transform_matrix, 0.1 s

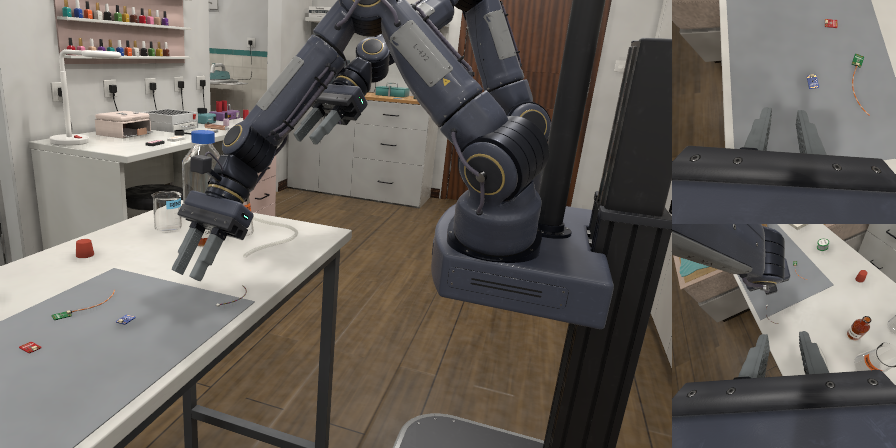R 424 149 252, 30 72 -63, 92 -40 -3, 35. L 492 438 71, 12 61 -78, 98 -20 0, 29. Camera 10 1087 412, 33 -89 -31, -93 -36 5
right matrix: 0.272 0.916 0.296 0.424 0.569 -0.401 0.718 0.149 0.776 -0.027 -0.630 0.252; gripper: 0.035
left matrix: 0.151 0.981 0.124 0.492 0.768 -0.195 0.610 0.438 0.623 0.004 -0.782 0.071; gripper: 0.029

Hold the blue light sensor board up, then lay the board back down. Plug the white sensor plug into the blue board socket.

right matrix: 0.251 0.924 0.287 0.430 0.556 -0.381 0.739 0.200 0.793 -0.026 -0.609 0.231; gripper: 0.015
left matrix: 0.124 0.987 0.105 0.503 0.775 -0.162 0.611 0.451 0.620 0.005 -0.784 0.069
